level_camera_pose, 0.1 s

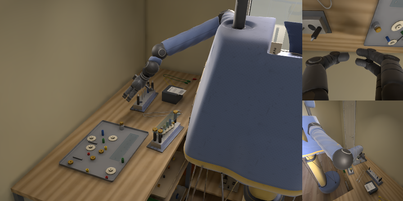R -128 955 1692, -53 83 20, -40 -3 -92, 16, tips 0 -20 159, 15 18 160, -15 18 161. Base. Camera 1127, 0 50 87, 100 -1 0
R468739673447583520460497408016t500500500i500500500m500500500 B500500500

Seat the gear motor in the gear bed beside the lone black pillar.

R467739670457589516489513401016
